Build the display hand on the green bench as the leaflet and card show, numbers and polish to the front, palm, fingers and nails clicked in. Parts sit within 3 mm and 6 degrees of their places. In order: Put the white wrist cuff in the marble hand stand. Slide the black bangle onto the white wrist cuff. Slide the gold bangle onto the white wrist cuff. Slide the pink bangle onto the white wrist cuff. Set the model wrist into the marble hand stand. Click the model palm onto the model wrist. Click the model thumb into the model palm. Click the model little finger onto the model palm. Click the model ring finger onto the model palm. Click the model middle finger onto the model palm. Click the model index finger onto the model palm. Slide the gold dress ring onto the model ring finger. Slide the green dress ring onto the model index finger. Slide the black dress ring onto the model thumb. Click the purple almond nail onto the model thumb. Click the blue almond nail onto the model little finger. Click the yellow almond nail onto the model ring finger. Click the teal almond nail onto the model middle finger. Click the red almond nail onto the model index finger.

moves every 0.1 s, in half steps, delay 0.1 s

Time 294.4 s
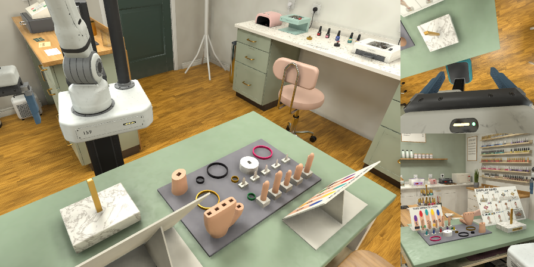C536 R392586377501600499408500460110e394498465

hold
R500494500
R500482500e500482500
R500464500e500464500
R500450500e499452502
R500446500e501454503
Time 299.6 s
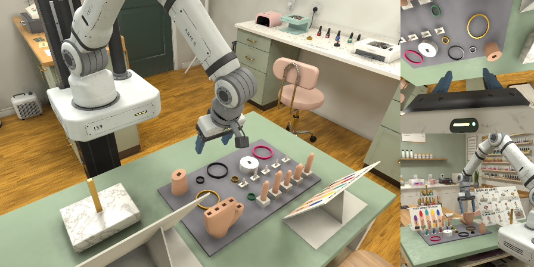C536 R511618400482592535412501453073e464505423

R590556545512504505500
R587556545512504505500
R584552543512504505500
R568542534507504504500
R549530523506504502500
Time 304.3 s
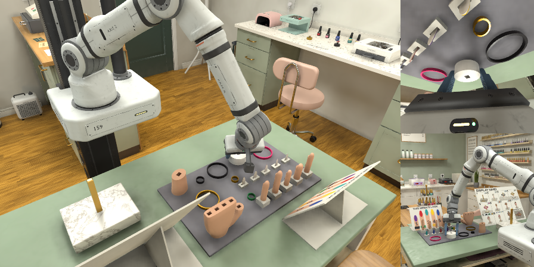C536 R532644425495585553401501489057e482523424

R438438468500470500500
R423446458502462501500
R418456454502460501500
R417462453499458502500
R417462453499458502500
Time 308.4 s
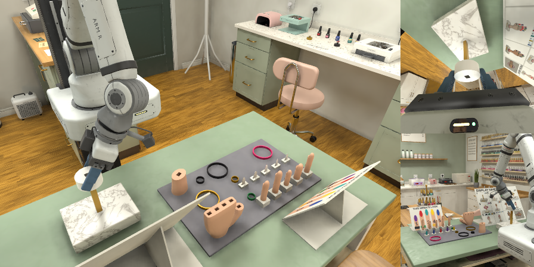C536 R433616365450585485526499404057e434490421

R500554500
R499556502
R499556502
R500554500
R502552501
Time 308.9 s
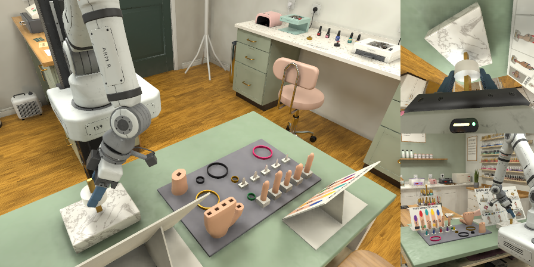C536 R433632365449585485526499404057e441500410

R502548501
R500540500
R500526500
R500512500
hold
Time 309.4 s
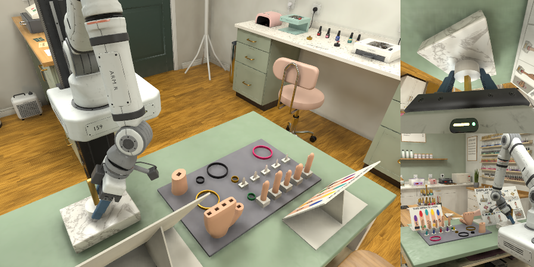C536 R433641365449585485526499404057e444505405

R499500502
hold
hold
R500500500500500500510
hold
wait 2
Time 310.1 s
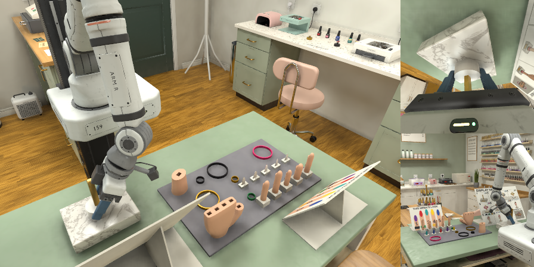C536 R433641365449585485526499404067e444506405

hold
hold
R500478500
R502456501
R509442508
R524446515500500500513
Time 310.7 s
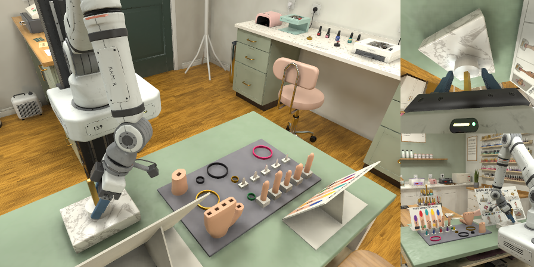C536 R434635365449585485526499404067e442501410

R552462528
R576480543
R589496552
R594504553
R597508553
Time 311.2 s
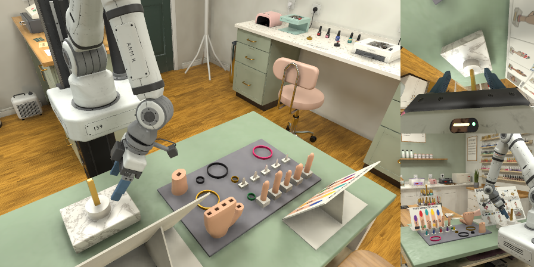C536 R450629375449585485527499404080e451499419

R595508555
R595508555
R595510555
R597510553
R597510553
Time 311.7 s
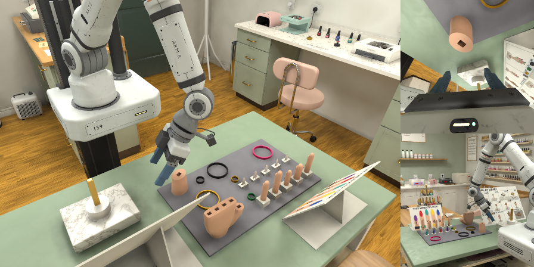C536 R473630388449585485527499404080e462502426

R597508553
R595510555
R594514553
R592520552
R585534548
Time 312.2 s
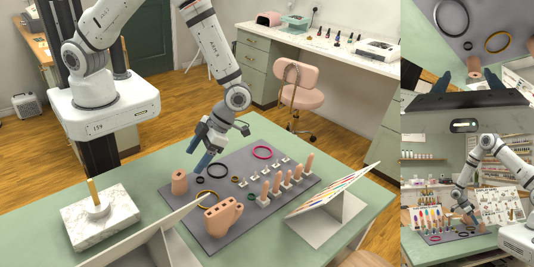C536 R500634403449585485527499404080e479512436

R574548542
R549552529
R525546514
R507528504
hold
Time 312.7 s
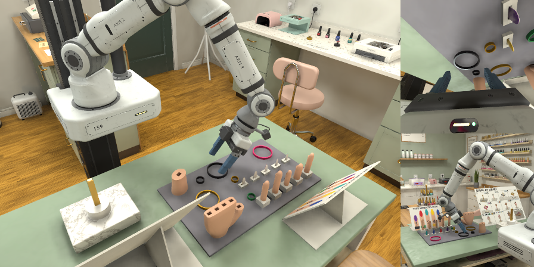C536 R514645411449585486527500404080e488523438

hold
hold
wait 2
R498514499
R497526497
R497526497
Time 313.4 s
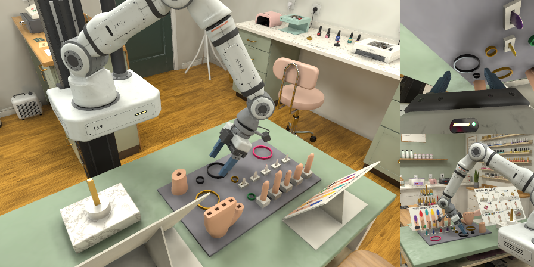C536 R513647411450585486526499404080e489525438

R500516500
R500506500
hold
hold
R500500500501500498460
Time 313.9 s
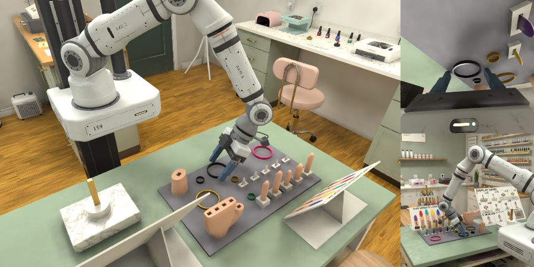C536 R513650411450585486526499404080e490526437

R500500500501500498460
R500498500500500500460
R500498500500502500460
R500500500500500500490
R500500500500500500490
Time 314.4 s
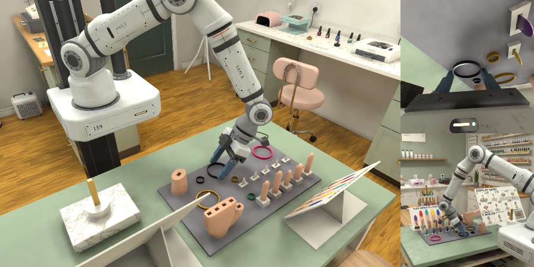C536 R513650411450586486526500403066e490526437

R499500502500500500490
hold
hold
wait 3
R498478499
R494454498
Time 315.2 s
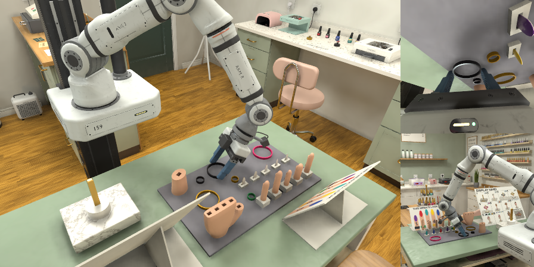C536 R513650411450586486526500403066e489525437

R476430488500498500500
R455422475
R437424463499496502500
R424432457499496502500
R415442455499494502500
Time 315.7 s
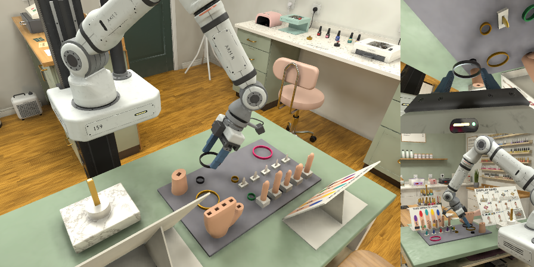C536 R503632405451586485528499404066e476509436

R412448452500494500500
R411454451502494501500
R412456449500494503500
R412456449499494502500
R409456449499494502500
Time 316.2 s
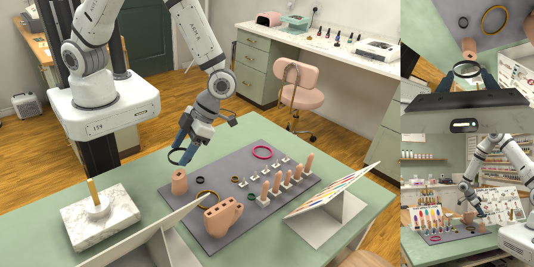C536 R481620392451585483533500406066e458496433

R409460449
R408464448499494502500
R408468448499494502500
R406472447500494500500
R405480446500494500500
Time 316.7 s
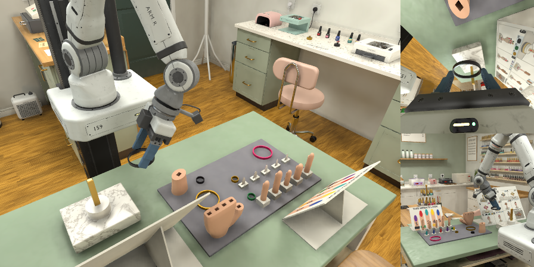C536 R457610379452585480538499407066e441488431

R407492445499494502500
R412506449499494502500
R422518455499494502500
R449542470
R478564486
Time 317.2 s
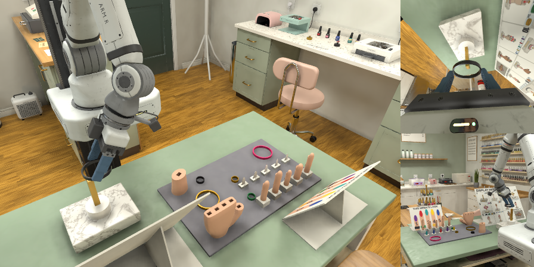C536 R434611366453585477542499409066e433488425

R495586496
R500596500
R500584503501500498500
R502558501
R502528501
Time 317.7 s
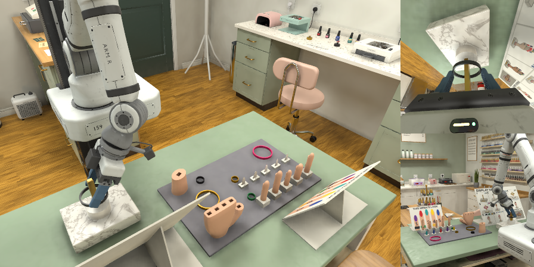C536 R433632365452585477542500409066e441499411

hold
hold
R500500500
hold
hold
hold
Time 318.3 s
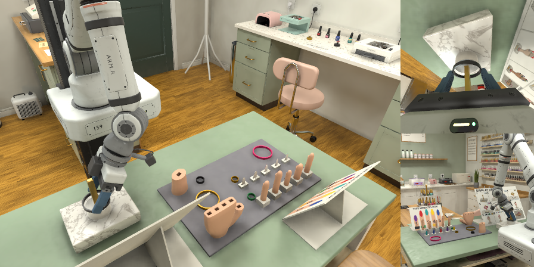C536 R433634365453585477542499409066e441500410

R500504500
R500508500
R500510500
R500510500
R500510500
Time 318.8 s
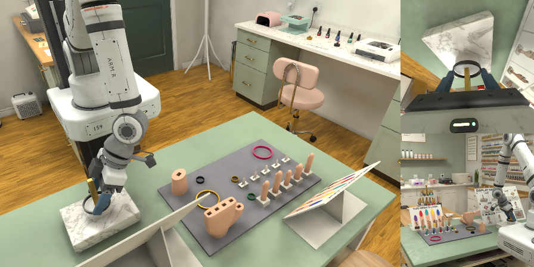C536 R433636365453585477542500409066e442501409

R500512500
R500514500
R500518500
R500520500
R500518500
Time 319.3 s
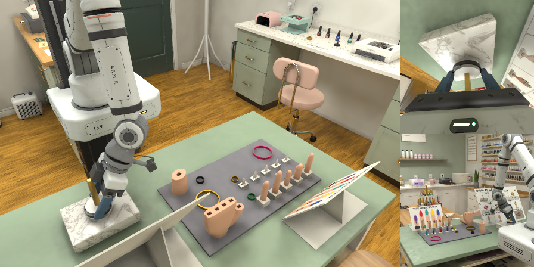C536 R433640365453585477542499409066e444504406

R500512500
R500508500
R500504500
hold
hold
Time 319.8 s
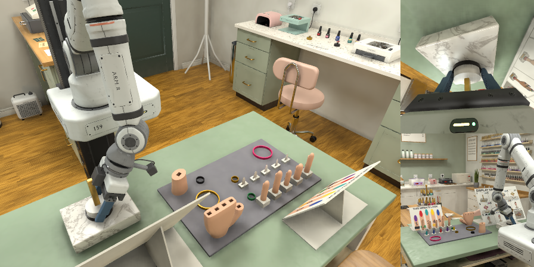C536 R433643365453585477542499409066e445505405

R500500500500500500510
hold
hold
hold
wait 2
R499480502
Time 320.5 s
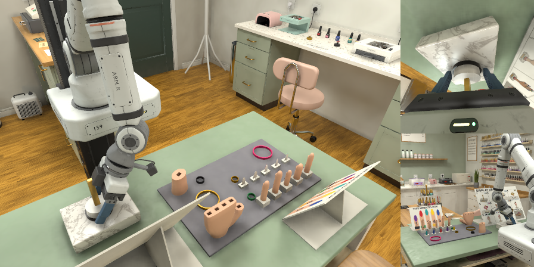C536 R433643365453585477542499409076e445505405

R500458500
R509434502500498500500
R525426505500498500504
R553434511500496500500
R581452516500494500500
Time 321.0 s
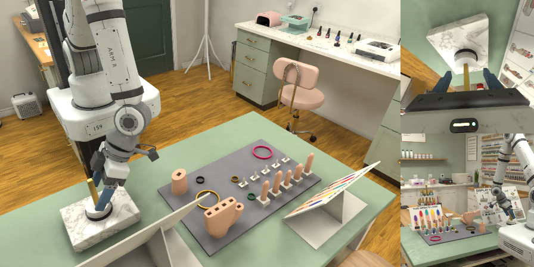C536 R439628366453585476544499410080e441496416

R597472519500494500500
R603486521500494500500
R603496521500492500500
R604502523500492500500
R604508523500492500500
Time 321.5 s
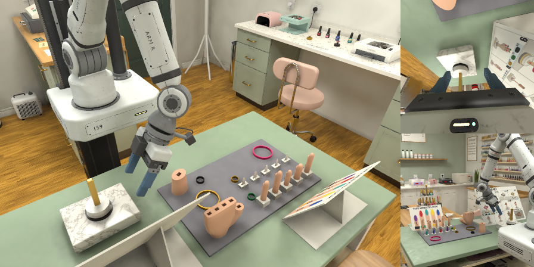C536 R465624372455585473550499413080e453497423

R604512523500494500500
R603516521501494498500
R603522521501494498500
R598532520500492500500
R594544519500492500500
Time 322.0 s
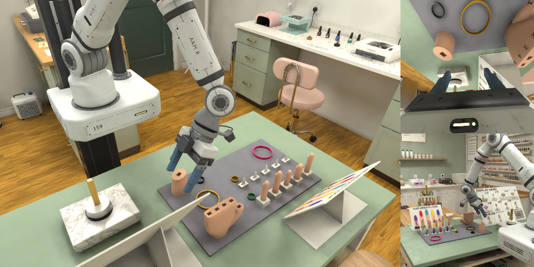C536 R491629377456585471555500416080e468507426

R580560518
R562570513500496497500
R536566507
R516550503
R504528501
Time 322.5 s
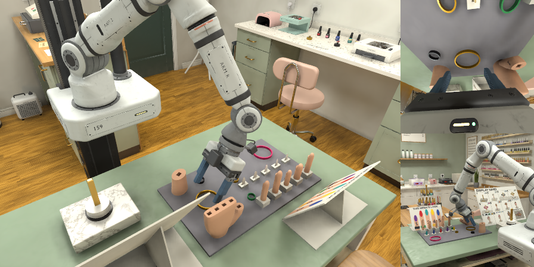C536 R505643380457585470557499418080e479519426

hold
hold
hold
hold
R497512497
R498524496
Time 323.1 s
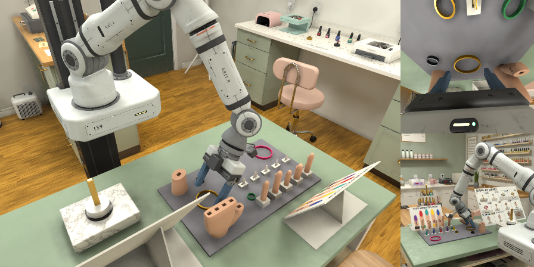C536 R505645380458586470557499418080e481521425

R498524496
R500514497
hold
R499502502
R500500500500500500460
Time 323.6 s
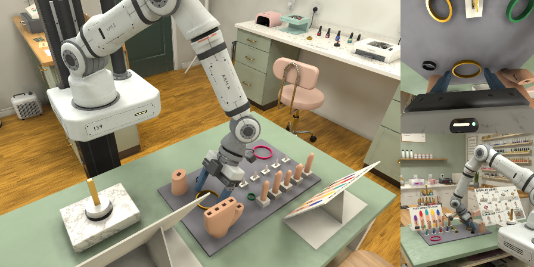C536 R505650380458586470557499418080e482524424

R500500500500500500460
R500498500500500500460
R499500502500500500460
R499500502500500500490
R500500500500500500490
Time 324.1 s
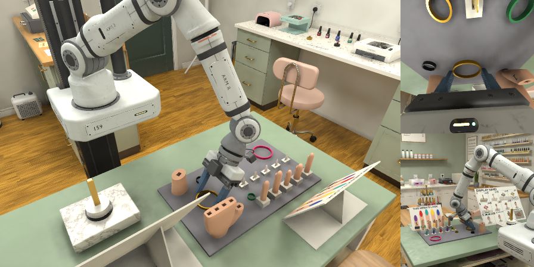C536 R505650380458586470557499418066e482524424

R500500500500500500490
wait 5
R500478500
R497454500
R488426498500502500500
R475410495499506502500
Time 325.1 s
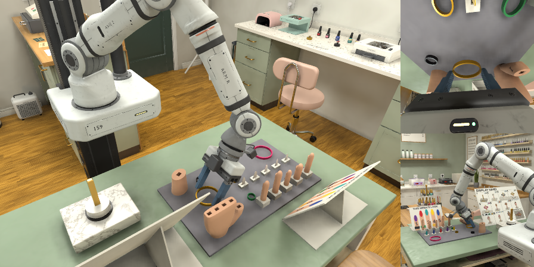C536 R504642380458586470557499418066e479518426

R457404489499512502500
R439412488500518500500
R424424485502522501500
R411436482500524503500
R403450481499526502500
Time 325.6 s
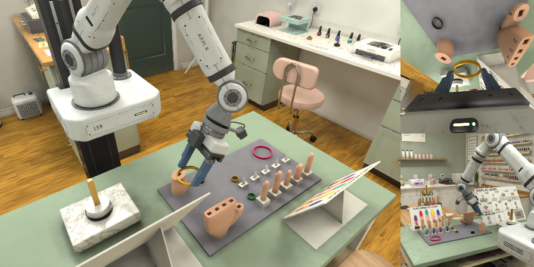C536 R488621376453585477544499410066e463503426

R399458480500528500500
R399462480500530500500
R397466479499530502500
R396470480500528503500
R398474482500528503500
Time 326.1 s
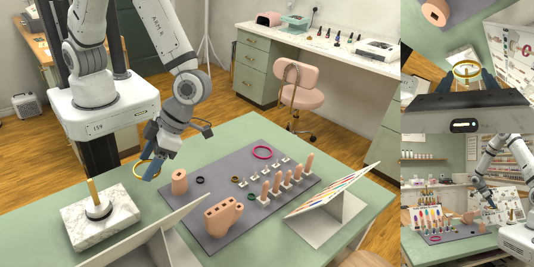C536 R461611371449585489519499402066e447494424

R405480482500526500500
R416488484500524500500
R437494488499518502500
R450500491499514502500
R450508491499514502500
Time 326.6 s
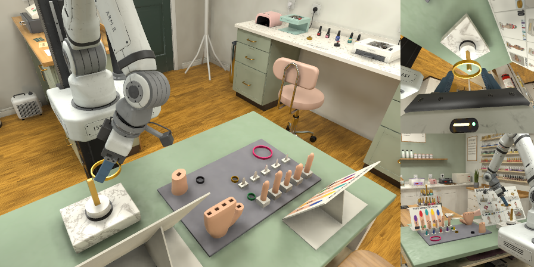C536 R442609367448585499500499400066e437491421

R442520488500516500500
R455544491500512500500
R478566495500506500500
R496584502
R502592501
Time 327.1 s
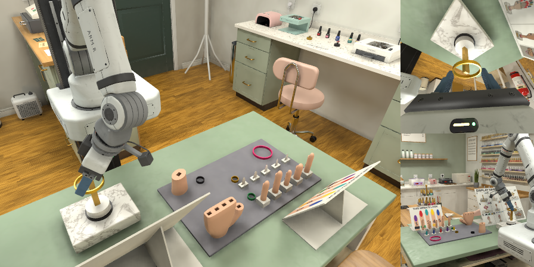C536 R433622365447585503492499400066e437497412

R499580502
R500556500
R502528501
hold
hold
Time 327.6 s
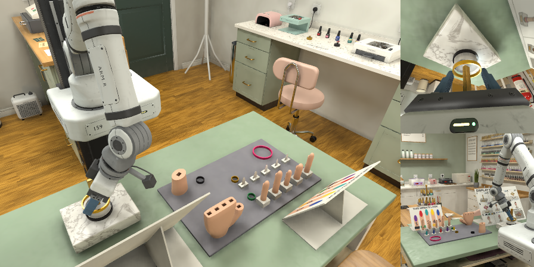C536 R433634365448585503492499400066e441504405

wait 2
R499504502
R497508503501500498500
R499510502
R500508500
R502510501
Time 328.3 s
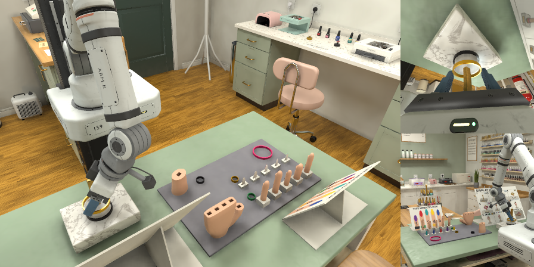C536 R433636366448585504492499400066e441505404

R502512501
R500516500
R500516500
R500514500
R500508500
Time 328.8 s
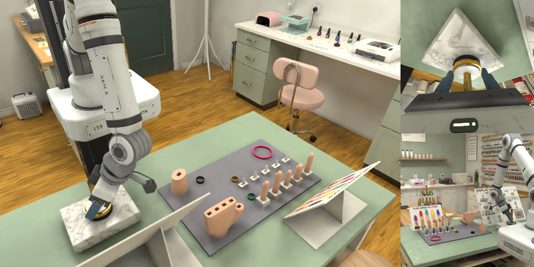C536 R433640366448585504492499400066e443508402

R500504500
hold
hold
R500502500500500500510
hold
hold
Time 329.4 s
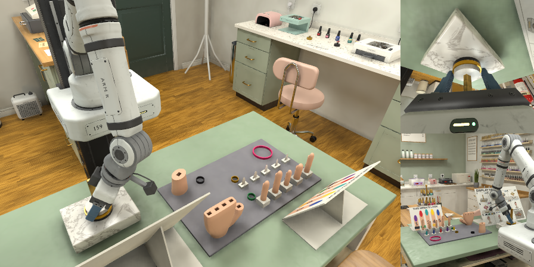C536 R433641366448585503492499400072e443508401

hold
hold
hold
R499476502
R502452501
R512426508500504500500
